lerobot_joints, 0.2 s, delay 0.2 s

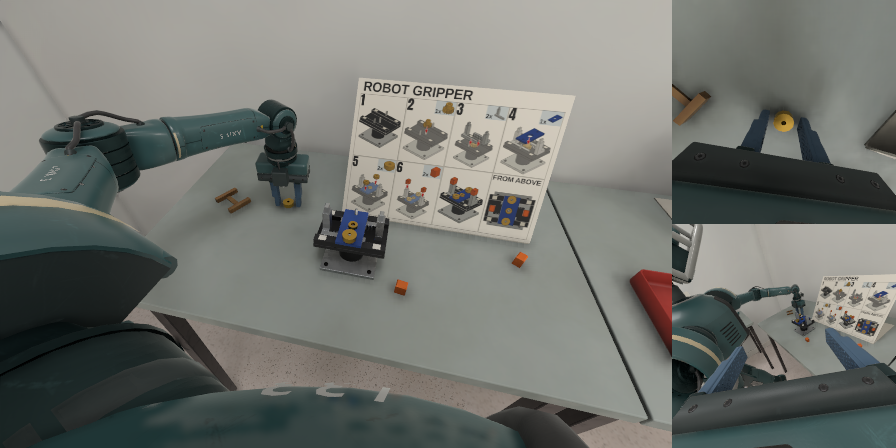R joints 1 54 48 119 -37 92 -32, 280 -302 363, 17 97 -19, 98 -18 -5, 110. L joints 70 61 -79 75 -98 81 42, 499 441 18, 0 1 -100, 48 -88 -1, 40. Torso joints 355. Base. Head 33 45. Camera 98 44 486, 60 38 -70, 54 -84 0
{"right_j1.pos": 0.6, "right_j2.pos": 54.3, "right_j3.pos": 47.9, "right_j4.pos": 119.0, "right_j5.pos": -37.3, "right_j6.pos": 92.4, "right_j7.pos": -31.7, "right_grip.pos": 100, "left_j1.pos": 69.7, "left_j2.pos": 61.2, "left_j3.pos": -78.9, "left_j4.pos": 75.3, "left_j5.pos": -98.1, "left_j6.pos": 81.2, "left_j7.pos": 42.3, "left_grip.pos": 36, "t1.pos": 355.0, "forward.pos": 0.0, "left.pos": 0.0, "turn_left.pos": 0.0, "pan.pos": 32.7, "tilt.pos": 44.8}

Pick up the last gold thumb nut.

{"right_j1.pos": 0.6, "right_j2.pos": 54.3, "right_j3.pos": 47.9, "right_j4.pos": 119.0, "right_j5.pos": -37.3, "right_j6.pos": 92.4, "right_j7.pos": -31.7, "right_grip.pos": 100, "left_j1.pos": 69.6, "left_j2.pos": 61.1, "left_j3.pos": -79.0, "left_j4.pos": 75.2, "left_j5.pos": -98.1, "left_j6.pos": 81.1, "left_j7.pos": 41.8, "left_grip.pos": 16, "t1.pos": 355.0, "forward.pos": -0.2, "left.pos": 0.1, "turn_left.pos": 0.0, "pan.pos": 32.7, "tilt.pos": 44.8}
